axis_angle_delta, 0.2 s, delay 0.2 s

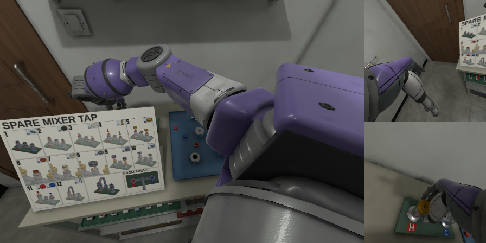R 648 -326 89, 0 0 -100, 30 -95 0, 32, tips 6 23 124, 26 70 125, 5 71 125, -10 42 57. L 401 291 319, 0 0 -100, -100 0 0, 96, tips 15 12 123, 21 -106 124, 4 -106 125, -13 -107 122. Base. Head -60 43. Camera 123 -72 484, 37 -64 -68, -86 -51 0

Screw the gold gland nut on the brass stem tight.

right position: 0.0 0.1 0.0; rotation: 0.27 0.19 -0.94 0.2; gripper: 4.7; thumb: 0.5 -0.8 0.0; index: 0.0 0.8 0.0; middle: 0.0 0.9 0.0; ring: 0.0 -0.1 0.3
left position: 0.0 0.0 0.0
base: 0.0 0.0 0.0
head: 0.1 0.0
